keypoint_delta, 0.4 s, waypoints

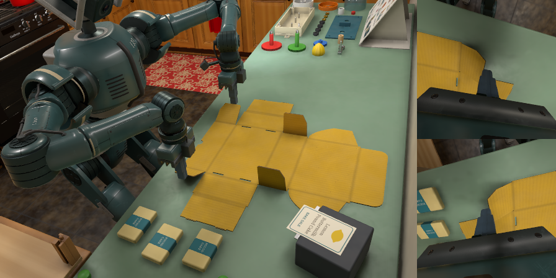R -148 625 679, -1 100 -1, 42 1 91, 0. L 9 625 1019, 1 100 1, 42 -1 91, 0. Base. Camera 675, -8 61 79, 99 12 0

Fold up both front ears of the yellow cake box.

R487524473511502522511498522 L513525528492501481489496473 B500500500
